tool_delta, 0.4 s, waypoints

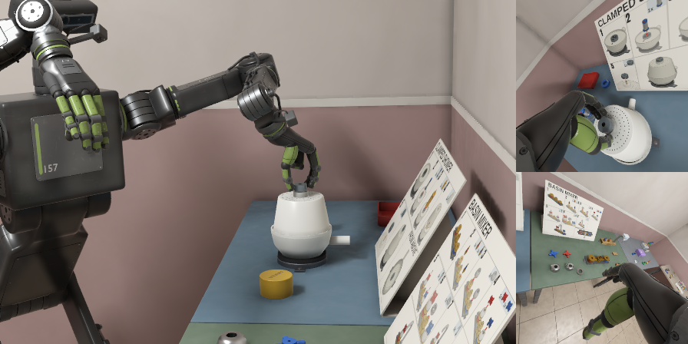R -299 211 1264, 0 100 0, 63 0 -78, 96, tips 15 -12 123, 21 106 124, 4 106 125, -13 107 122, -28 104 102. L 81 402 1681, -1 100 1, -82 0 -57, 36, tips 15 -21 124, 23 -72 125, 6 -73 125, -10 -41 62, -22 -40 56. Base. Camera 586, -1 22 98, 100 4 0

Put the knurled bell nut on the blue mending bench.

R501500500500500500500 L499500500501500606501t501500500i500500500m501499500r500500503l500500502 B500500500
